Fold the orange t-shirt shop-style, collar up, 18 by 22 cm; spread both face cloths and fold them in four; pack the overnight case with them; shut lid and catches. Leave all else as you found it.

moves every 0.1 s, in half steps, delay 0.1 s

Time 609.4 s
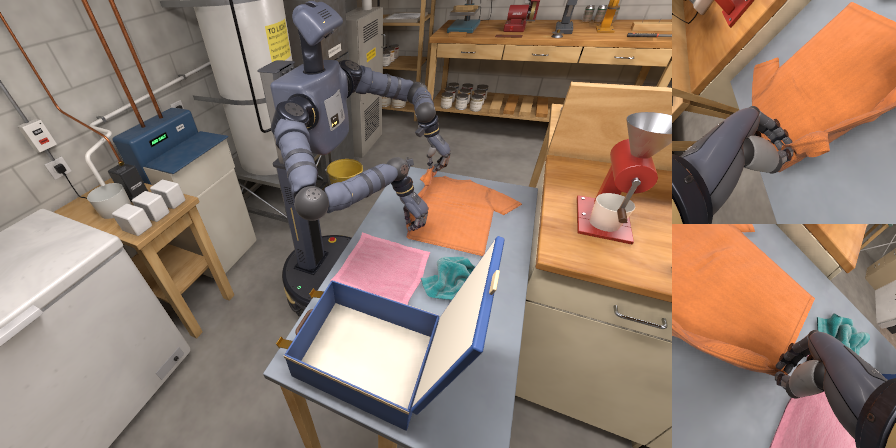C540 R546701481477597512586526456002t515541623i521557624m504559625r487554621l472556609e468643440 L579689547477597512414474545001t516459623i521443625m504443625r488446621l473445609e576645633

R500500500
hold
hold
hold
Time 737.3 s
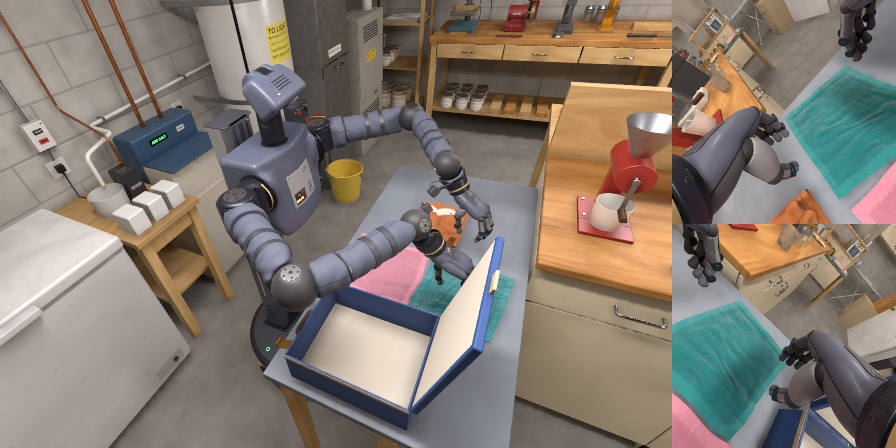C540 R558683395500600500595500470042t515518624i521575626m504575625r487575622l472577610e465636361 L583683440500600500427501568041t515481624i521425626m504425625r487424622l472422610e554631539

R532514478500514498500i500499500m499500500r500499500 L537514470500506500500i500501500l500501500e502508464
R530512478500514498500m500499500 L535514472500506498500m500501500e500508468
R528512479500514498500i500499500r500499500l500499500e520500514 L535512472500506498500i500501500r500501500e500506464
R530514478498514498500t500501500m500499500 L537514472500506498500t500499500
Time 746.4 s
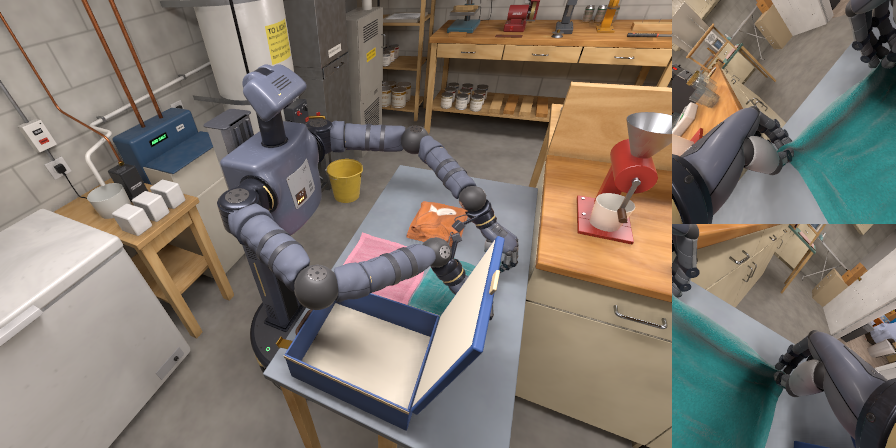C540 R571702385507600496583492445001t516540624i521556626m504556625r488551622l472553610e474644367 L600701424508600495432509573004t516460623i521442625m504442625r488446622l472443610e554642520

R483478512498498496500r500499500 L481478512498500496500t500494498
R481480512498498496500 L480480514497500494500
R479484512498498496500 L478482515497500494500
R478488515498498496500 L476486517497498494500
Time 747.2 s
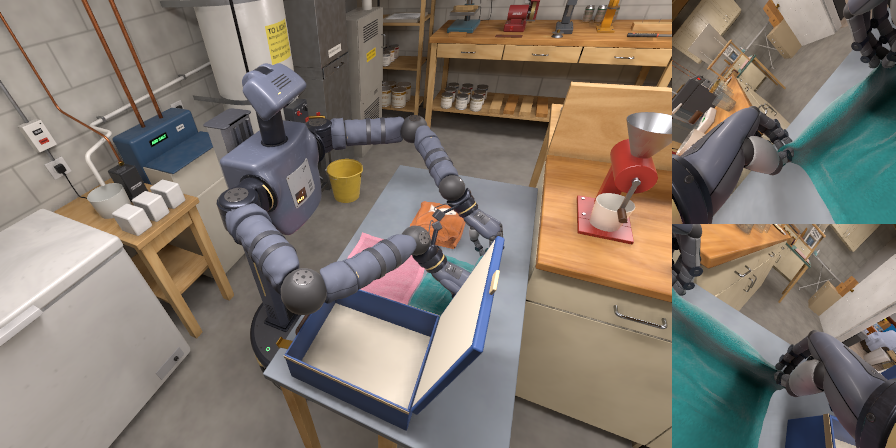C540 R563694390513599493584485448000t516541623i521556626m503556625r488550622l473552610e468642362 L591693430517598490433519572003t516460623i521442625m504442624r488447622l472445610e555639532

R476494517497498494500 L474494515497500494500e501498522
R476498515498498496500 L474498517497498494500e501498522
R476502515498498496500 L474502517497498494500e500502520
R478504517498498496500e491500495 L476506517497500494500
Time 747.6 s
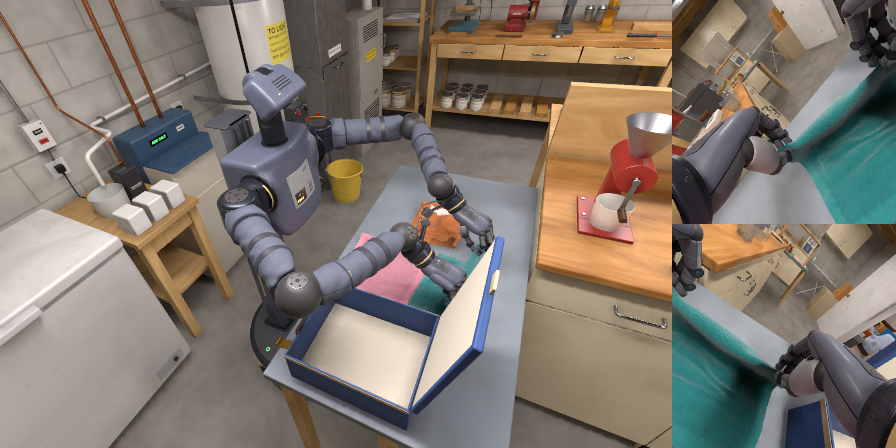C540 R558693394517598491584481450000t516541623i521556626m503556625r488550622l473552610e465642361 L586692434522597488434524571003t516460623i521442625m504442624r488447622l472445610e554638537

R476508517498496496500e491496495 L474508517497500494500
R476508515498496496500e492504497 L474508517495500494500
R476508515498498496500e492510497 L474508517497500494500
R478508515498498496500e494504497 L476508515497500494500
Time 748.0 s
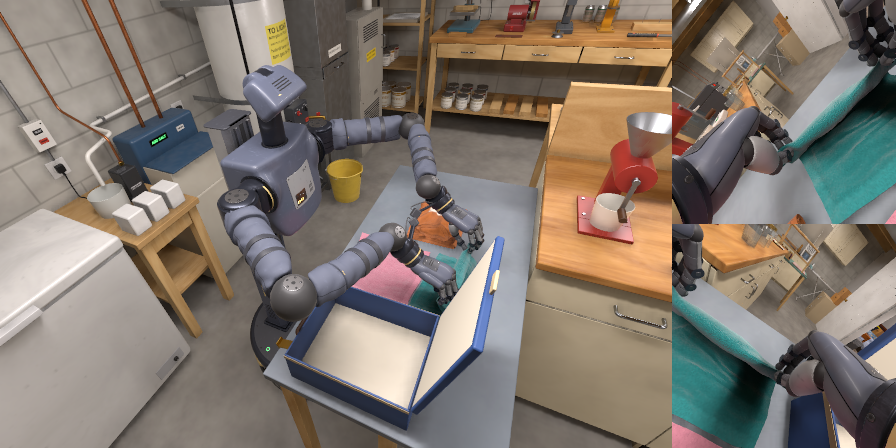C540 R553694397520597489585477452000t516541623i521557626m503556625r488550622l473552610e463643359 L581694437526595486435529570003t516460623i521442625m504442624r488447622l472445610e554641542

R478514515498498496500e494506497 L476516515497498494500
R483514512498498496500e496510498 L481518512497498494500
R485518512e496512498 L483518510498500496500
R485522510498500498500 L483524510
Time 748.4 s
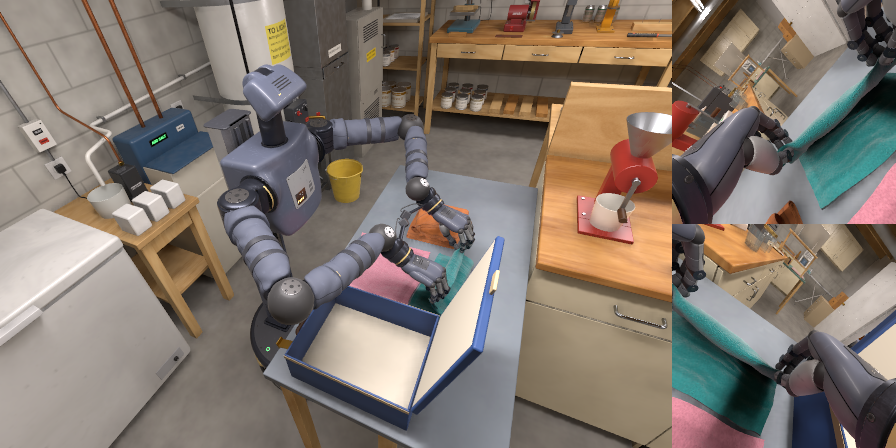C540 R549697400524596488585473454000t516541623i521557626m503556625r488550622l473552610e461644359 L576696440531594484435533569003t516460623i521442625m504442624r488447622l472445610e553644545

R487522510 L487524510498500496500
R487526510498498498500 L485528510
R487524508 L485526510500500496500
R487524508500498498500 L487526510500500496500
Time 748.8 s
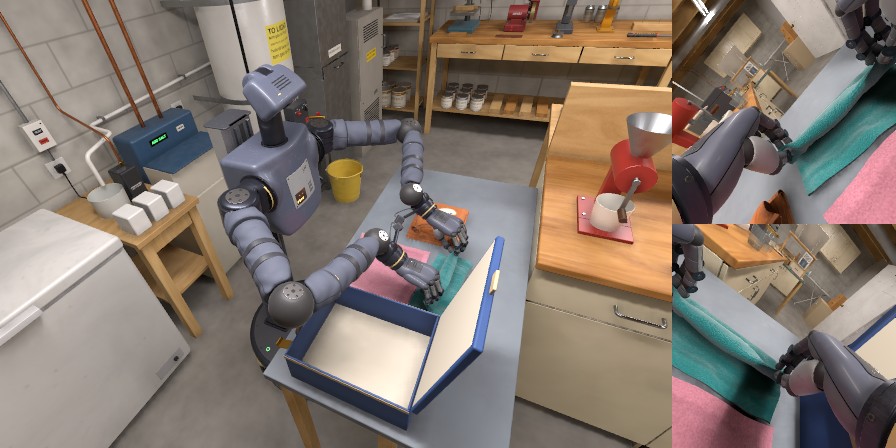C540 R546701402525596486584472455000t516541623i521557626m503556625r488550622l473552610e461648359 L573701442533593482436535568003t516460623i521442625m504442624r488447622l472445610e553648547

R487522508500498496500 L487526508498500496500
R487524510 L485526508498500496500
R489522507498500498500 L487524510
R493514505 L493514507
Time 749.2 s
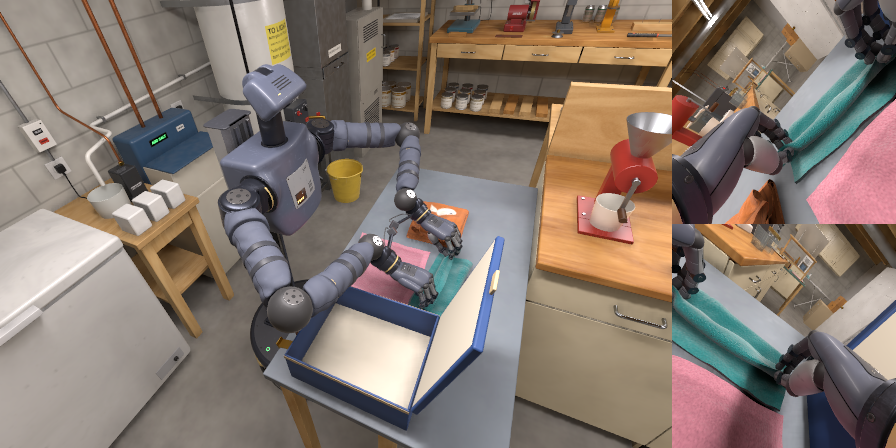C540 R543707404527595486584470456000t516541623i521557626m503556625r488550622l473552610e460651359 L570707444535592481437538568003t516460623i521442625m504442624r488447622l472445610e552653548

hold
hold
R500500500
Rt500512495i500489496m501496498 Lt500490497i499508497m500503499
R504500498t502523489i499483493m501493497 L504500498t502479491i499514495m500506498
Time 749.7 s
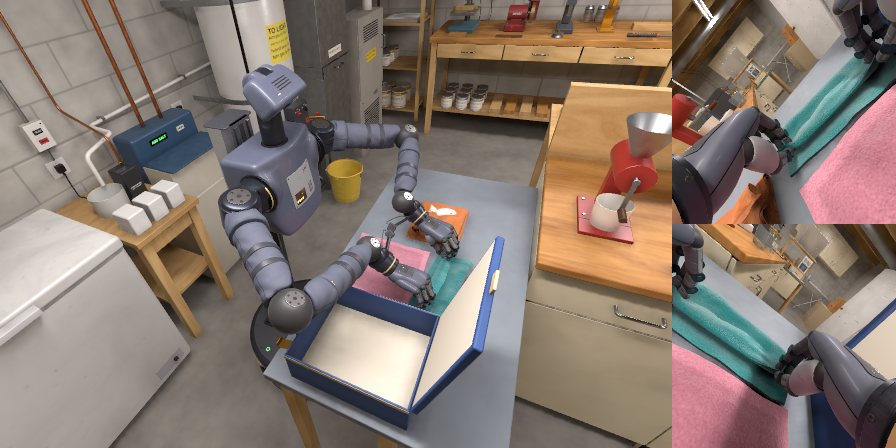C540 R542708404527595486584469456000t516541623i521557626m503556625r488550622l473552610e460653359 L569709445536592481437538568003t516460622i521442625m504442624r488447622l472445610e551654548

R506498495t504534480i498477489m501490495 L507500495t504468483i499520491m501510496
R507498495m501490495 L507498493t504468482i499521491
R507498495t504533481i498477489 L507498495t503471484i498520491r500501500l500501500
R504498498502500504500t502525488i497482493m500494497r500502500l499501500 L504498498503500506500t500478489i496516494m500507497e504486496
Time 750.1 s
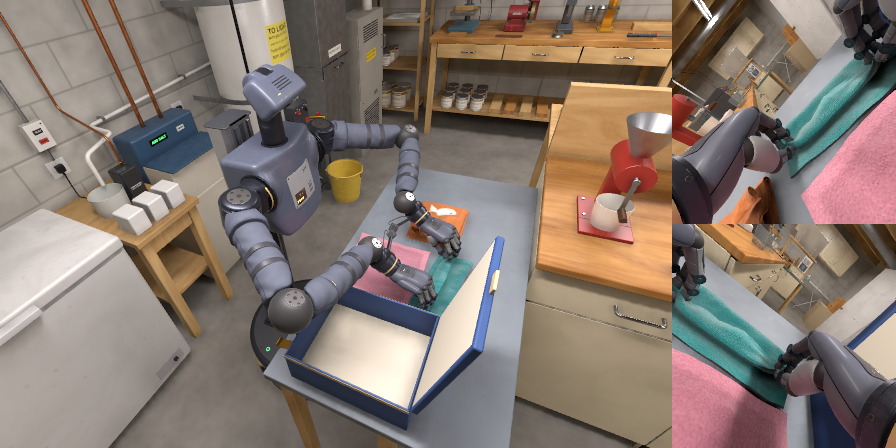C540 R543708403527595486584469456000t517543623i523556626m504554625r488550622l473552610e460653359 L570708444536592481437538568001t519458622i525442625m505443625r488447622l472445610e552654548

R500498500505500507500t499506497i497494497m500500499r500507500l500505500 L500498502505500511500t499482492i496514495m500506498r500502500e506476495
R498498500505500509500t498493501i498502499m500505500r500508500l498510500e504486500 L500496502506500515500t500487495i498511496m500504499r500499500l500499500
R496498500505500511500t498492502m500504501r500508500l500506500 L500496502506500517500t498500499i499503498m500499500r500494500l500494500
R498496502505500511500t498487502i499506499m500508501r500508500l500508500 L500496502508500517500t498509501i500497499m499494500r500492500l500493500
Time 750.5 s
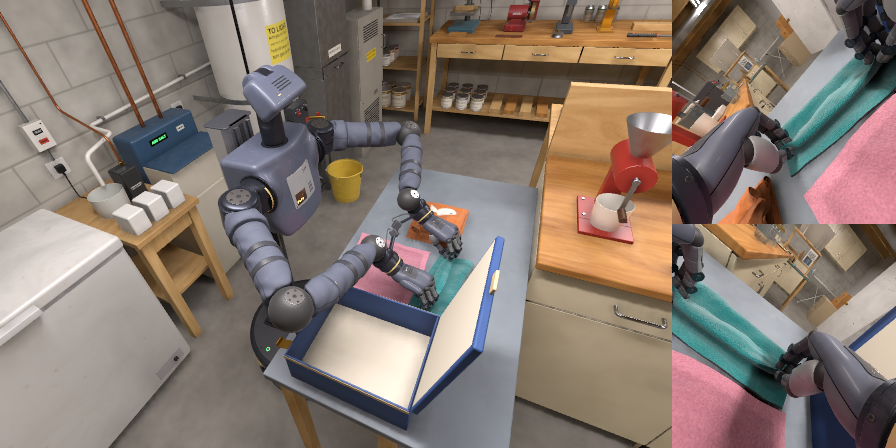C540 R543708403522597489586475455002t516540623i521558625m504557624r488556622l472559610e460651359 L570708444527595485434530569001t517459623i521442626m505444625r488447622l472445610e552650547

R498496502505500511500t499491501i500505500m500505501 L498498504508500517500t498509502i500497500m499495501r500492500
R498498502505500509500t500493500i500506500m500506500r500506500l501507500 L498496502508500515500t498513502i500492501m500492501r500491500l500493500
R498498500505500509500m500503500 L500498502506500515500t499508501i500495500m500495500r500494500l501493500
R498496500507500509500t501496500i500505501m500505500r500505500l500505500 L498498502506500515500t500507500i500494500m500494500r500493500l501492500
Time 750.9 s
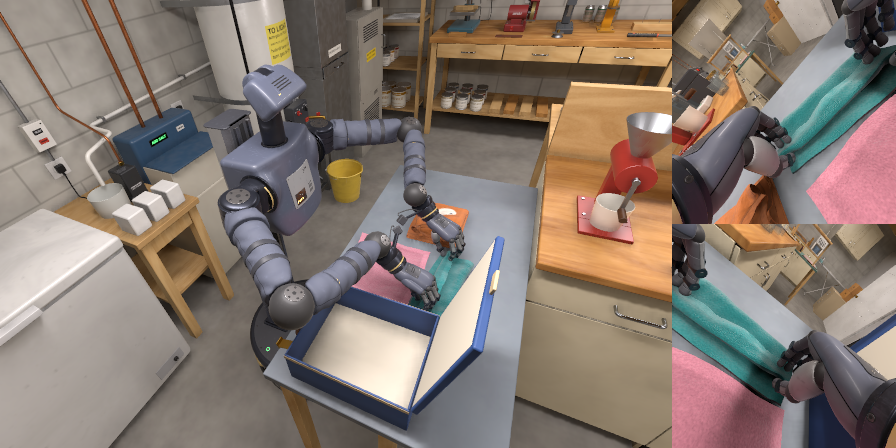C540 R543708404514599492587484454020t515529624i521564625m504564625r488564621l473566610e461649359 L570708445516598490431518570019t515470625i521436626m504436626r487437622l472436610e553646546

R496496502507498511500r500504500l500504500 L498498504508500517500t500501500i500498500m500498500r500497500l500496500
R496498502508500513500t500497500i500504500m500503500l500504500 L498496502510500515500t500502500i500497500m500497500r500496500l500496500
R496500502508500515500t500497500i500503500m500503500r500503500 L496496502512500515500t500503500i500497500m500497500r500497500l500496500
R494500503508500517500m500502500 L494500503514500515500
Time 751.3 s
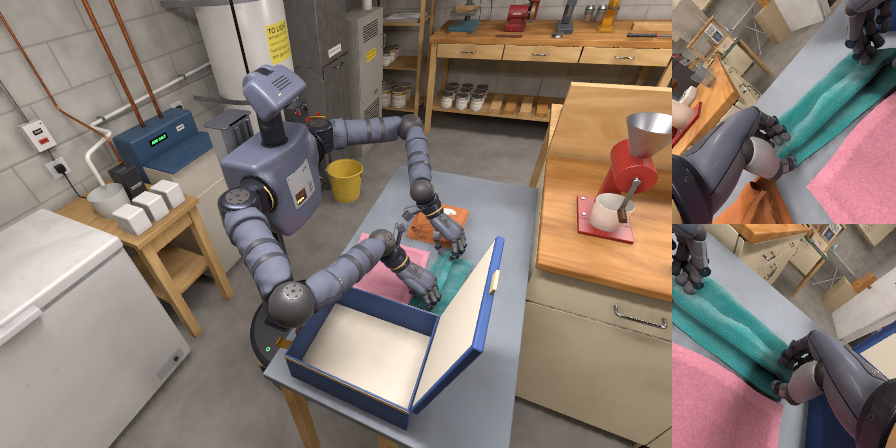C540 R541707405504600499589496454029t515525624i521569625m504569625r487569622l473571610e461647359 L569707446502600497430504571028t515474625i521432625m504431625r487431622l472429610e554642544

R494500505508500517500t500497500i500502500m500502500r500502500l500502500e508486503 L494500503514502513500t500503500i500497500m500498500r500498500l500497500
R494500505508500517500 L494500503514502513500
R494500505508500517500r500501500 L494500505514500513500i500499500m500499500r500499500
R491500505 L491500507
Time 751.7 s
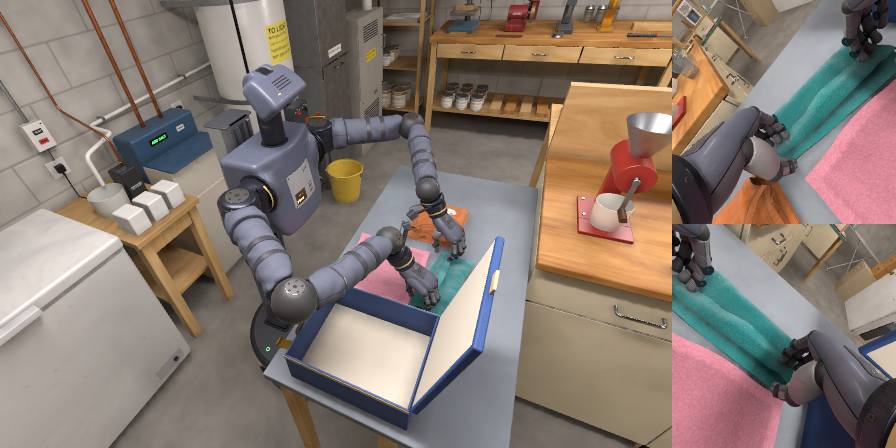C540 R540707406492600504588509454033t515523624i521571625m504571625r487571622l473573610e463645360 L567707447494600506430491571033t515477625i521429625m504430625r487429622l472426610e554640541

R489500505502500504500m500501500r500501500 L489500507r500499500
R487500508 L487500510502500500500
R487498510 L487500510
R489500509 L489500507
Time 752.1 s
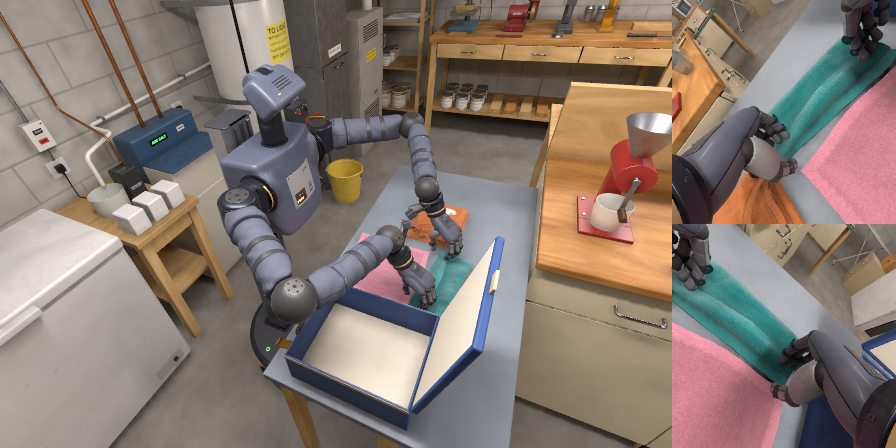C540 R537707407489599506588512454034t515523624i521571625m504572625r487572622l473573610e463645360 L565707449492599509431488571033t515477625i521429625m504429625r487428622l472426610e554640541

R489500507i500501500l500501500 L489500507m500499500
R487500508 L487500510e501492508
R487500510 L487500510
R487500510 L487498508
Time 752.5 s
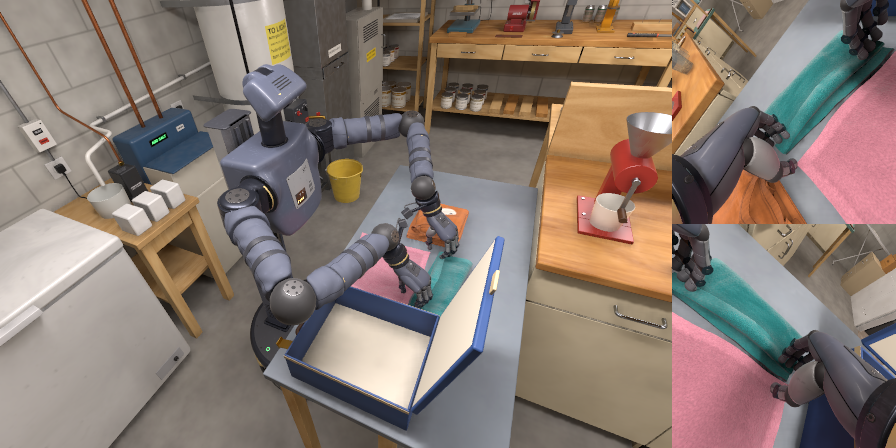C540 R535707409489599506588512454034t515523624i521572625m504572625r487572622l473574610e462645359 L562707450492599509431488571034t515477625i521429625m504428626r487428622l472426610e554639543

R487500510t500499500r500501500 L489498507t500501500i500499500l500499500
R487500508 L489500507
R489496507 L487496508
R491480505500500498500 L489480507498500500500
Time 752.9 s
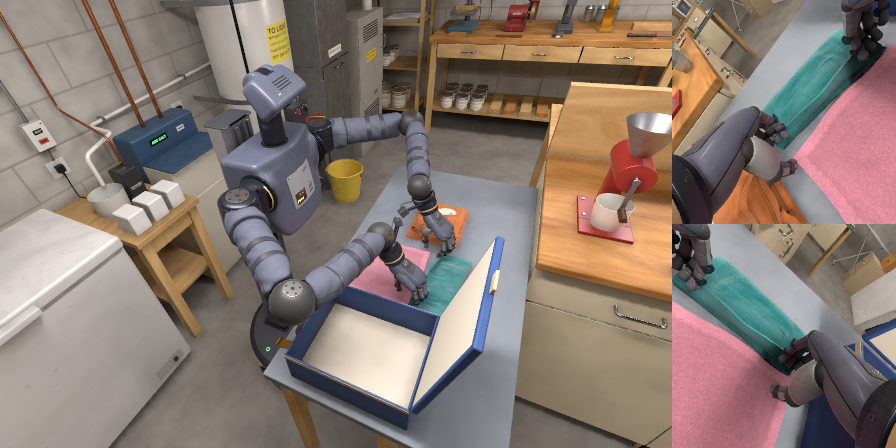C540 R532707411489599506588512454035t515522624i521572625m504572625r487573622l473574610e462646359 L560707452492599509431488571035t514478625i521428625m504428626r487428622l472426610e554639544

R493462505498500496500e498474496 L494462505496500498500
R493454505498500496500 L494454505496500496500
R494452505498500496500 L493452505498500496500
R494452503498500496500 L494452505498500496500
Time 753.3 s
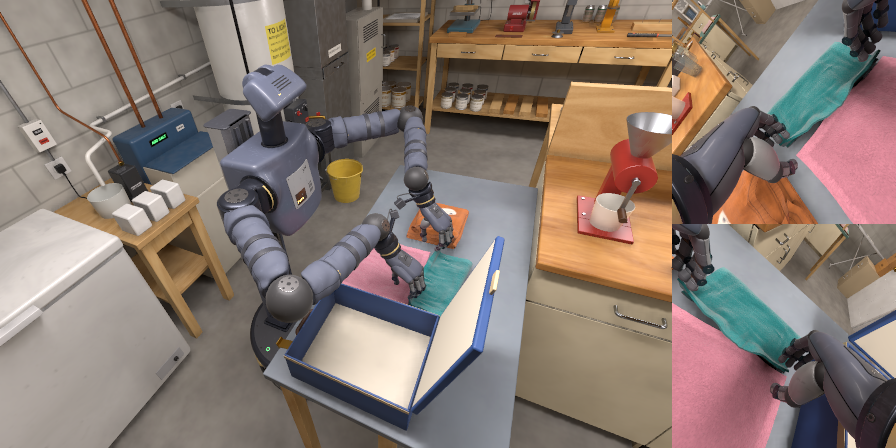C540 R531699412492600504588509454035t515522624i521572625m504572625r487573622l473574610e461642358 L558700453494600506430491571035t514478625i521428625m504428626r487428622l472426610e553636547

R494452503498500496500 L494452503498500496500
R494452505498500496500 L494454505498500498500e495470513
R494456505498500496500 L494456503496500498500e495472511
R498472502 L496472502e497484508
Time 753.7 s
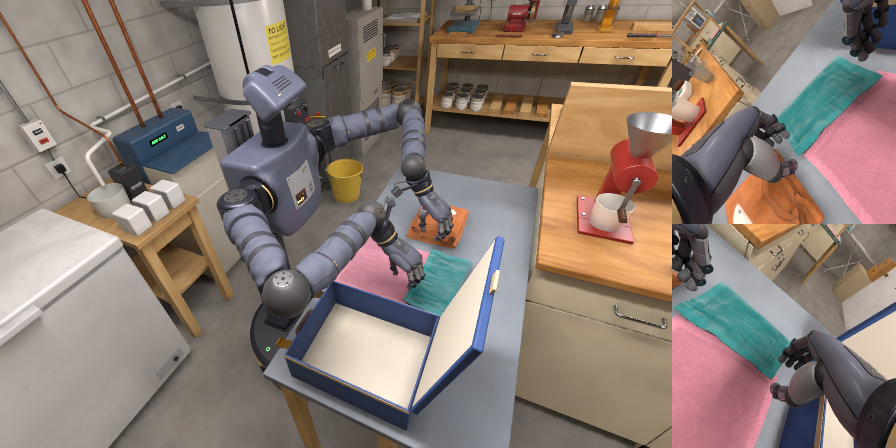C540 R529689412495600503588506454035t515522624i521572625m504572625r487573622l473574610e460637358 L557689454496600504430494571035t514478625i521428625m504428626r487428622l472426610e552631549

Le500500500
R500500500
L502502500
hold
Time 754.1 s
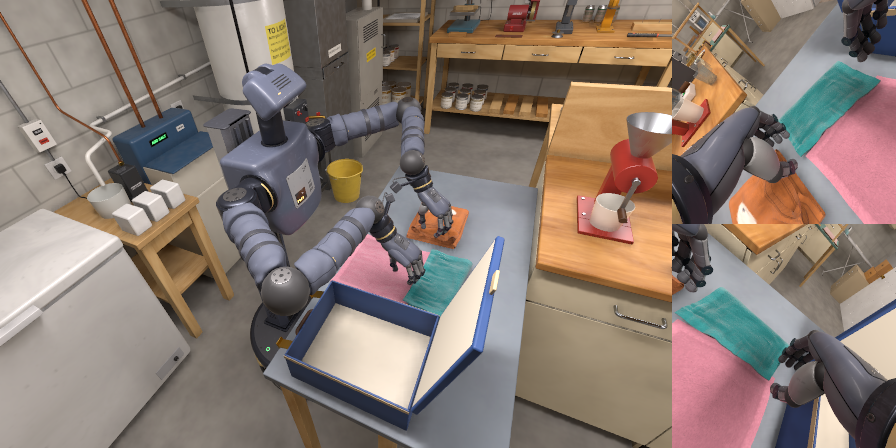C540 R529687412495600502588505454035t515522624i521572625m504572625r487573622l473574610e460635358 L557687454496600503430495571035t514478625i521428625m504428626r487428622l472426610e552630550

hold
R498500500
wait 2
R485490490500498500500 L499498488500512500500r500499500
R472478481500498498500 L495496476502522500500t501501500m500499500
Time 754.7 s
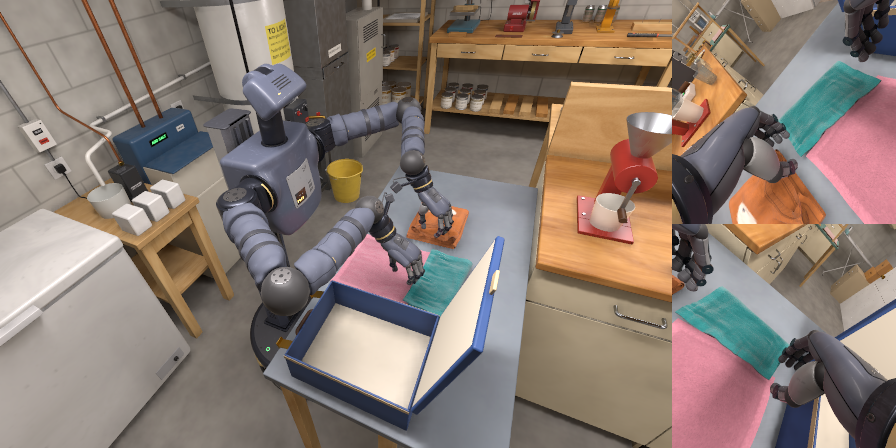C540 R529687412495600502589505454035t515522624i521572625m504572625r487573622l473574610e460635358 L557687454496600504431495572035t514478625i521428625m504428626r487428622l472426610e552630550

R467472476500498498500 L493496473502528500500
R467474476500496498500 L493496473500528500500i500499500l500499500
R467474476500496498500 L497498472500528500500
R467474478498496498500m500501500l500501500 L497498472500528500500t500501500r500499500
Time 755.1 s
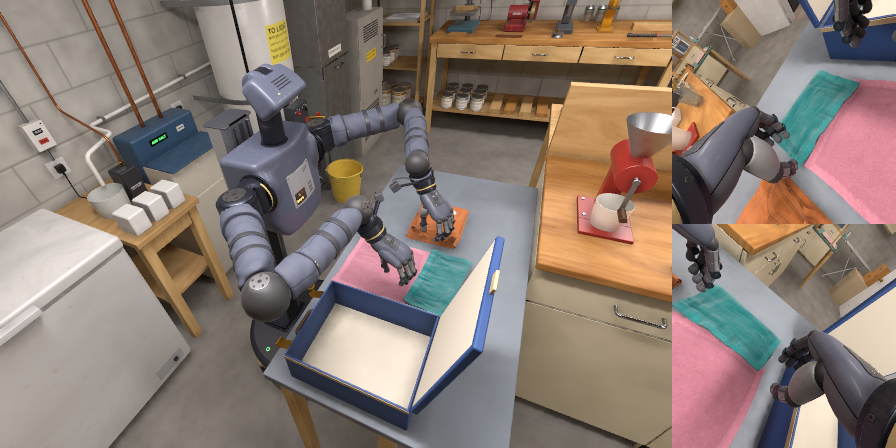C540 R522681407497600502590504456035t515522624i521572625m504572625r487573622l473574610e451633354 L556686448497600505447494584037t515479625i521428625m504427626r487427622l472425610e553630547

R467474478 L495498472500528500500
R467474476500496498500 L495496474500528500500m500499500
R467474476500496498500 L495496474500528500500e502496480
R467474478 L495496472500528500500i500499500l500499500
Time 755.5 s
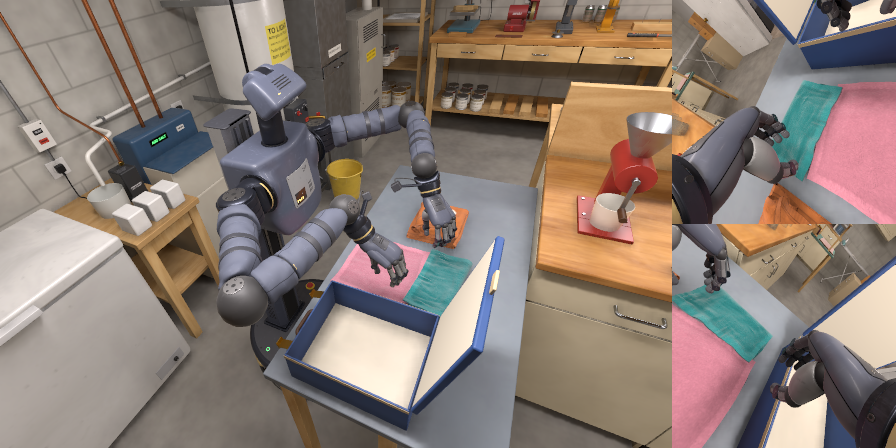C540 R515676402499600501591502458036t515522624i521572625m504573625r487573622l472575610e441632351 L555686442498600506466494594038t515480625i521427625m504427626r487426622l472425610e553631543

R467474478500496500500 L495498472500528500500
R467474476500496498500e443492494 L495498472500528502500t500501500r500499500
R467476478498496498500e445490496 L495498472500528502500
R465480478 L492500469500528500500
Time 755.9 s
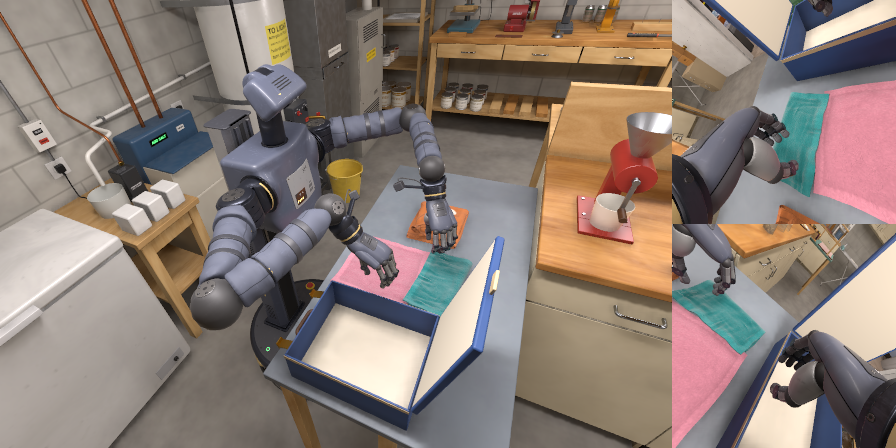C540 R508670397500600500592500461036t515522624i521572625m504573625r487573622l472575610e429631349 L554685436499600507486493599039t515480624i521426625m504426626r487426622l472424610e554631538

R465484478500498500500 L490506465502526500500
R465486478500496500500 L489508459502524500500m500499500l500499500
R463490480500496500500 L487512455502524500500
R463494480500496500500 L487514453502524498500
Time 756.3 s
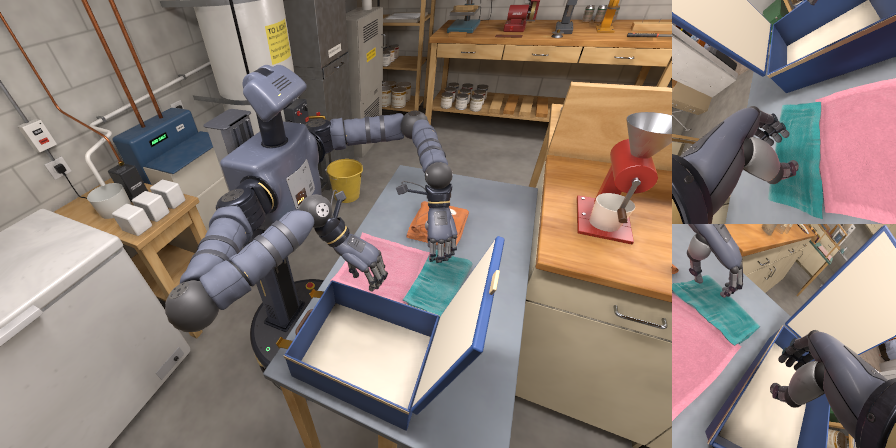C540 R500667392500600500593500463036t515522624i521572625m504573625r487573622l472575610e418631349 L552687428500600508505492600039t515480624i521426625m504426626r487425622l472423610e554634529

R463496480500496500500 L486514451502524498500e493510442
R463494480 L486512451502526500500t500501500i500499500e491512441
R464494482500496500500 L484514451502526500500e489514441
R466496482 L485514453502524500500
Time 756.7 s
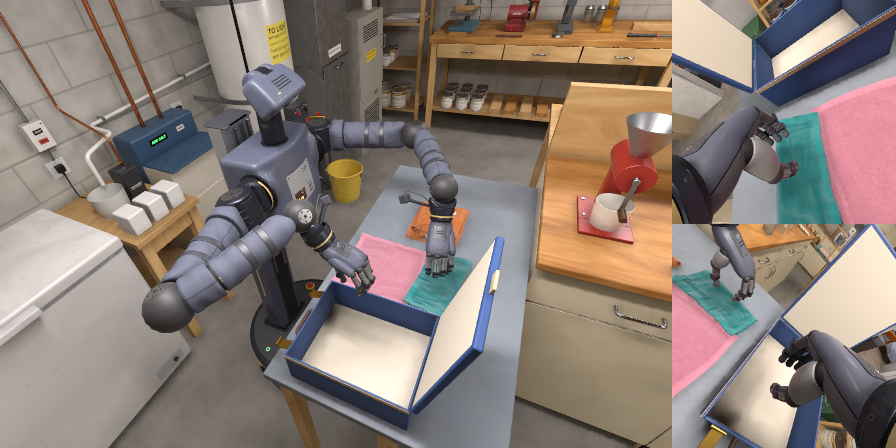C540 R493665388500600500594499465036t515522624i521572625m504573625r487573622l472575610e405632350 L549689418503600510524490596040t515481624i521426625m504425626r487425622l472423610e553637516

R479498488 L487514453502524500500
L488512451500524498500r500499500
R500498500 L489516455502524498500
L488516463502524500500
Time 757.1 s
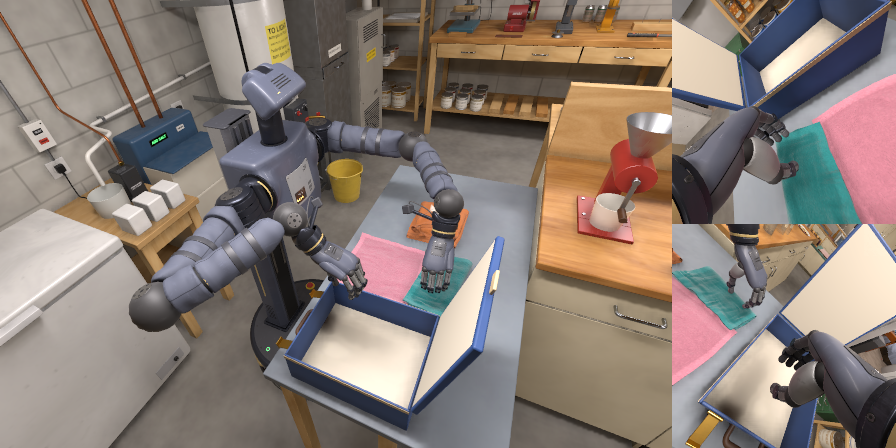C540 R489665386500600500594500466036t515522624i521572625m504573625r487573622l472575610e398634352 L546693407505599510541489590041t515481624i521425625m504425626r487425622l472423610e549640503

L488516469500518500500
L491520477500512500500
L492522485500510500500
L495520491500508500500
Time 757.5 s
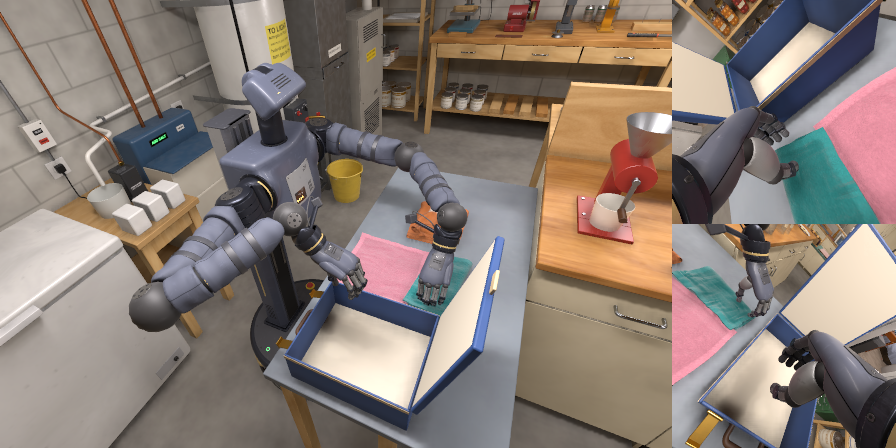C540 R489665386500600500594500466036t515522624i521572625m504573625r487573622l472575610e398634352 L544697401506599511552488584041t515481624i521425625m504425626r487424622l472423610e545644493

L498514496
hold
hold
L500498500
L500500500
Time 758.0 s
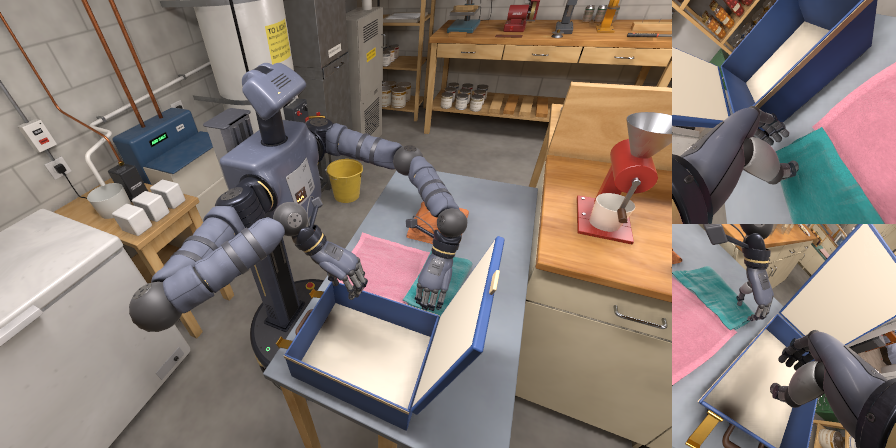C540 R489665386500600500594500466036t515522624i521572625m504573625r487573622l472575610e398634352 L544699400506599510555488583041t515481624i521425625m504425626r487424622l472423610e543645491

L500512498498502500500
L500524498498504500500t500501500i500499500m500499500l500499500
L500528498
L498530500500502500500
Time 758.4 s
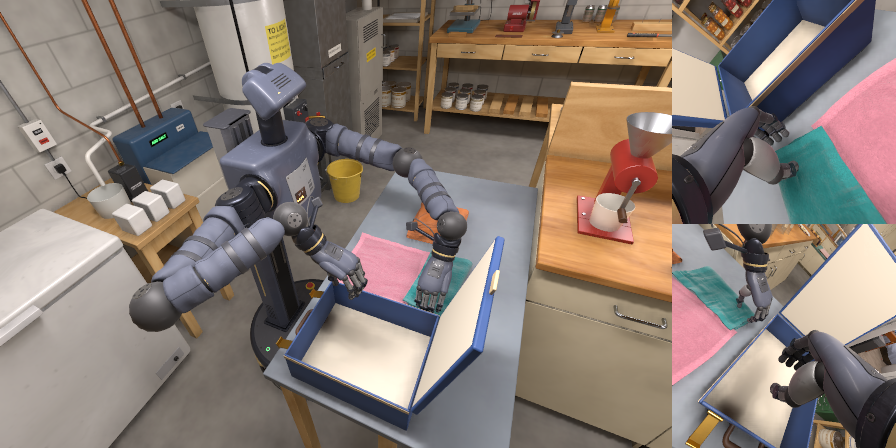C540 R489665386500600500594500466036t515522624i521572625m504573625r487573622l472575610e398634352 L544702400507599509556489582042t515481624i521425625m504425626r487424622l472423610e543647491

L498530500500504500500
L500528500
L500522500
L500514500
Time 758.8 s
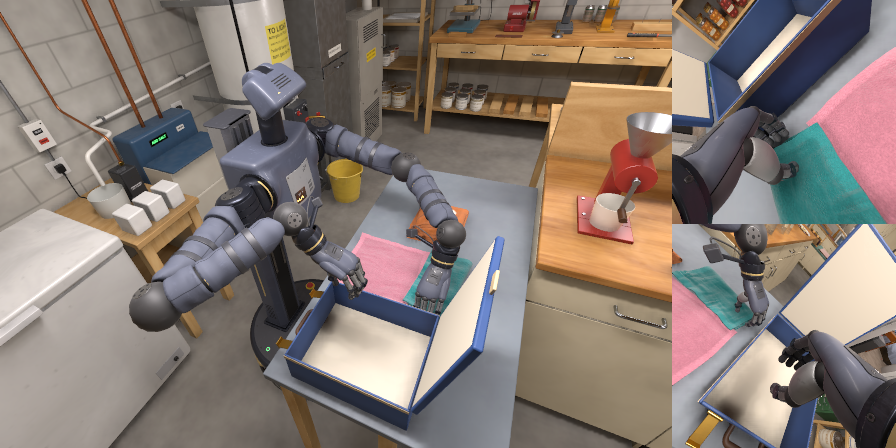C540 R489665386500600500594500466036t515522624i521572625m504573625r487573622l472575610e398634352 L543709400506599509557489581043t515482624i521424625m504424626r487424622l472422610e542651490

L500512500
L500512500
L500512500
L500510500t500499500i500501500m500501500r500503500l500502500
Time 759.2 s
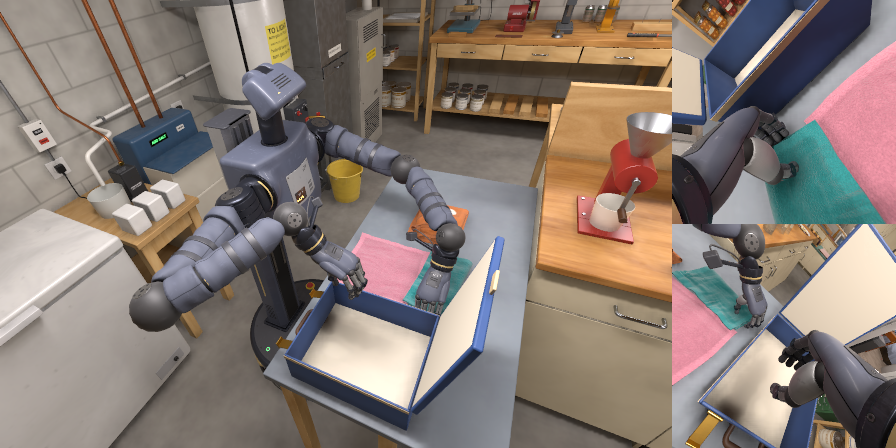C540 R489665386500600500594500466036t515522624i521572625m504573625r487573622l472575610e398634352 L544711400507599509557489581043t515482624i521424625m504424626r487424622l472422610e541653490

L500508502t500494500i500503500m500502500r500506500l500506500
Lt501489498i500504499m500503499
L502508504t501487498i500506499m500503499
L505508506504500498500t501489498i500507499m500504499r500503500l500503499
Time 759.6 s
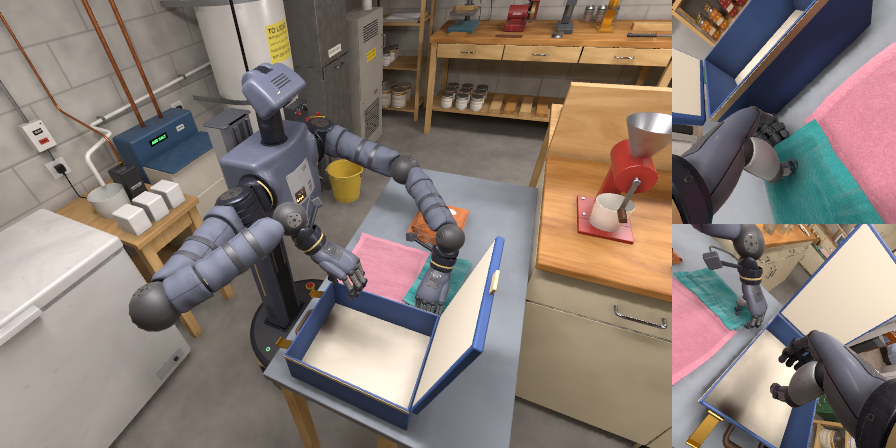C540 R489665386500600500594500466036t515522624i521572625m504573625r487573622l472575610e398633352 L543711399506599509557489581034t515476624i521427625m504427625r487430622l472428610e541653490

hold
L503506506t500495499i500504500m500503500r500503500l500503500
Lt500496499i500504500m500503500r500503500l500503500
L502506504502500498500t500496499
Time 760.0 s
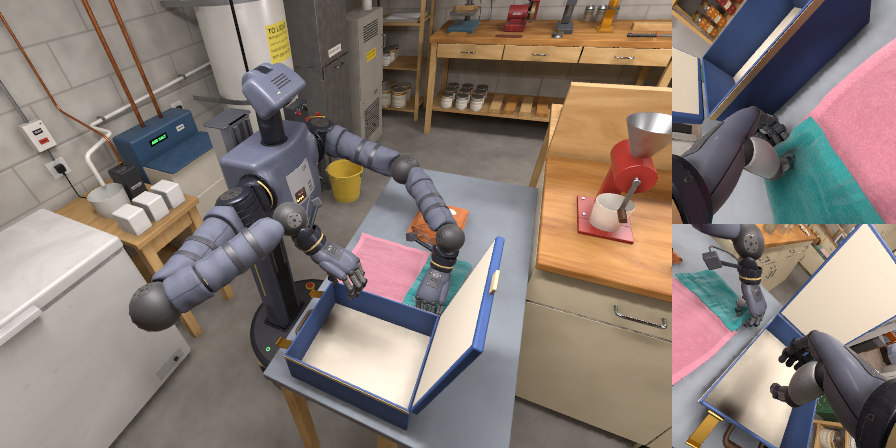C540 R489665386500600500594500466036t515522624i521572625m504573625r487573622l472575610e398634352 L544712400507599510557488581022t515468623i521432624m504431624r487433622l472431609e541653490

L504506504504500498500t500496499i500504500m500503500r500503500l501502500
L505506506l501502500
Lt500496500r500502500
L503506506i500503500m500502500r500502500l500502500
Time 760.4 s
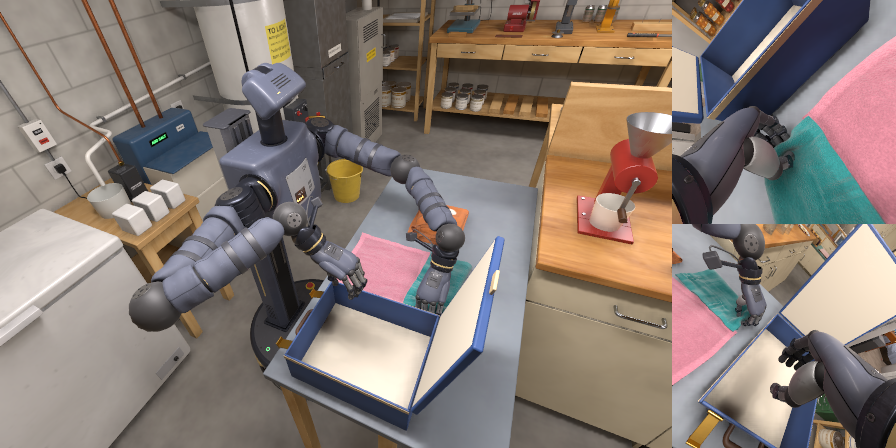C540 R489665386500600500594500466036t515522624i521572625m504573625r487573622l472575610e398634352 L544712401508599511557486581017t516466622i521435624m504434624r487436622l473434609e541653490

L505506506t500496500
L505506506504500498500t500496499i500504500m500503500r500502500l500502500
Lt501496499r500503500l500503500
L502508504i499504499m500503499
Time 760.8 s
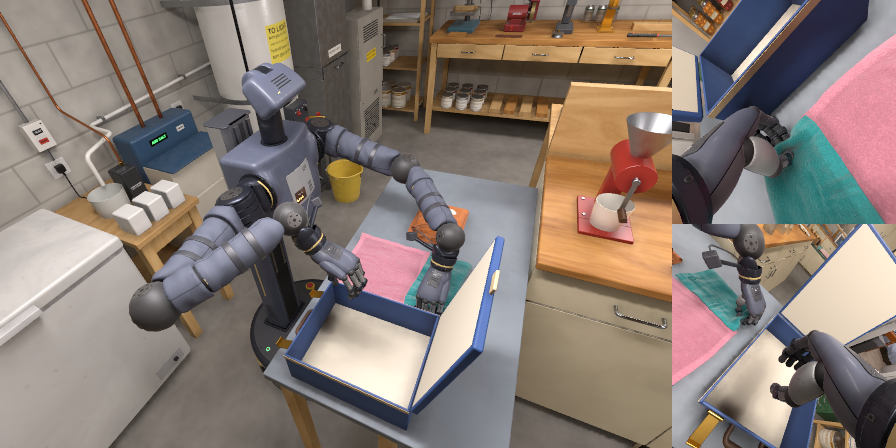C540 R489665386500600500594500466036t515522624i521572625m504573625r487573622l472575610e398634352 L545712401509599512557485581012t515463622i521437625m504436625r487438622l473436609e541652490

L505508506t500496499r500502500l500502500
L505508506502502498500m500502500
L505506506r500501500
L505508506504500498500
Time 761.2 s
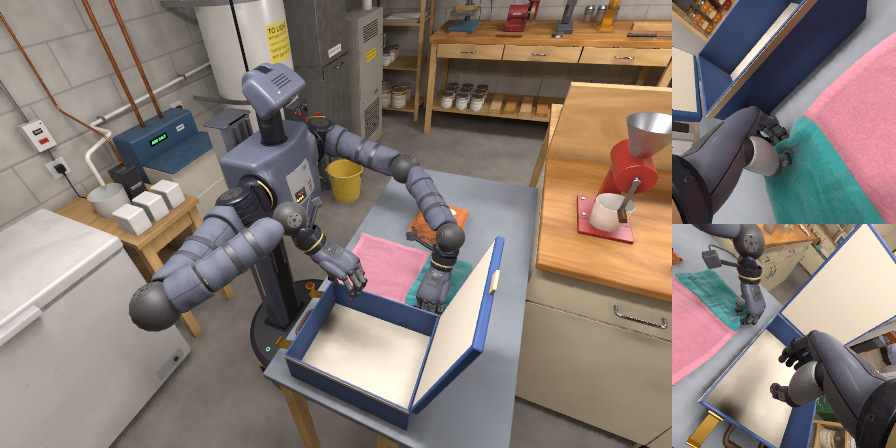C540 R489665386500600500594500466036t515522624i521572625m504573625r487573622l472575610e398634352 L545712401510599512558485580009t515462622i520438624m504437624r487440622l473438609e541652490

L505508506i500503500m500502500r500501500l500501500
L505508506
Lt501496499i500504499r500501500
L505508506m500502499r500501500l500501500
Li500504499
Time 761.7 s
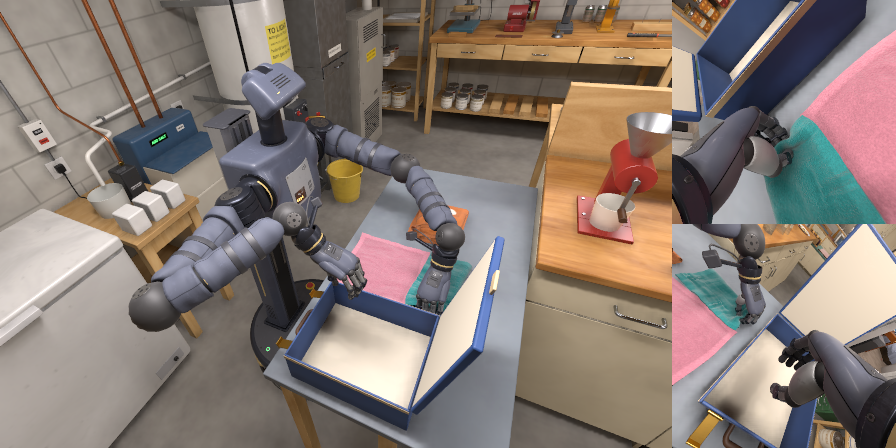C540 R489665386500600500594500466036t515522624i521572625m504573625r487573622l472575610e398634352 L545712402510599513557483580009t515462622i520439625m504438625r487441622l472439609e541652490

Lr500501500
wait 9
L502504504
L503500506
L503494506
L502490504
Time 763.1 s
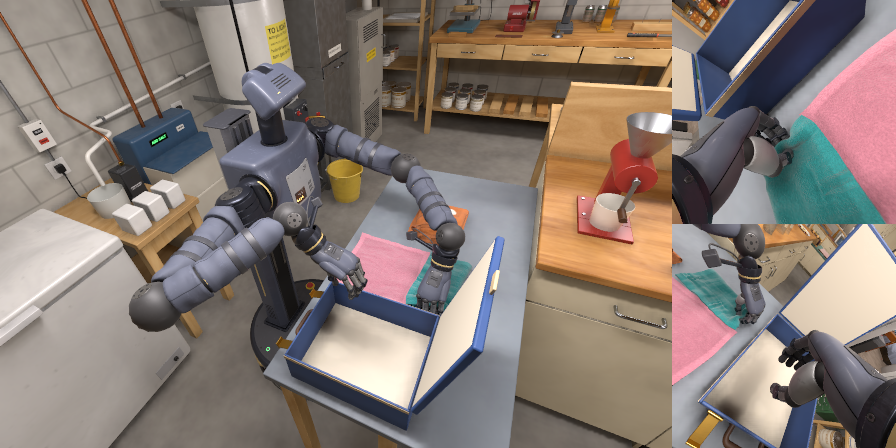C540 R489665386500600500594500466036t515522624i521572625m504573625r487573622l472575610e398634352 L545712402510599514557483580008t515462622i521439625m504438625r487442622l472440609e542652490

L502488502498500502500e504488504
L502486504
L504484504
L503484506498500500500
